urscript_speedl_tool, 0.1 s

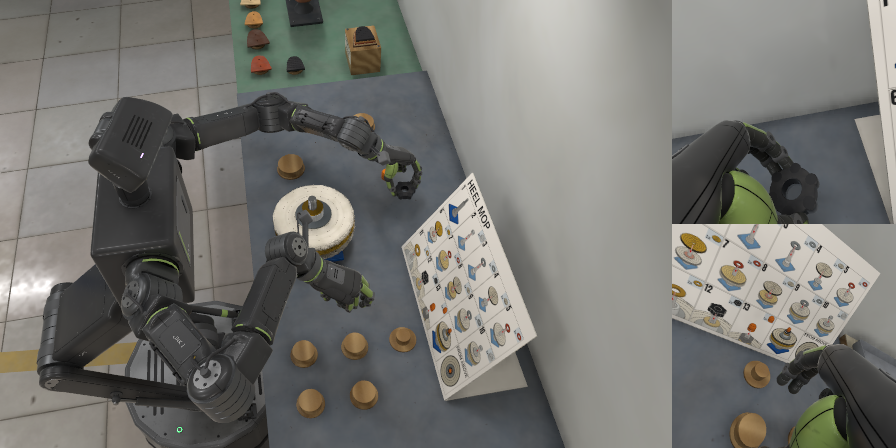R -7 1209 699, 3 100 2, 99 -2 -12, 62, tips 15 8 124, 24 85 125, 6 85 125, -10 41 66, -21 39 59. L 148 1264 1055, 16 95 -26, -88 1 -48, 41, tips 15 -18 124, 23 -73 125, 6 -75 125, -10 -43 56, -22 -42 51. Base. Camera 2182, -2 80 60, 100 2 0

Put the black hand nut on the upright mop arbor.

speedl(in_tool([0.000, 0.000, 0.000, 0.00, 0.00, 0.00]), a=5) # right
rq_move(90) # right
set_thumb([0.000, 0.000, 0.000]) # right
set_index([0.000, 0.000, 0.000]) # right
set_middle([0.000, 0.000, 0.000]) # right
set_ring([0.000, 0.000, 0.000]) # right
set_little([0.000, 0.000, 0.000]) # right
speedl(in_tool([0.010, 0.182, -0.120, -0.18, 0.01, 0.58]), a=5) # left
rq_move(185) # left
set_thumb([0.000, 0.000, 0.000]) # left
set_index([0.000, 0.000, 0.000]) # left
set_middle([0.000, 0.000, 0.000]) # left
set_ring([0.000, 0.000, 0.000]) # left
set_little([0.000, 0.000, 0.000]) # left
set_base([0.000, 0.000, 0.00])
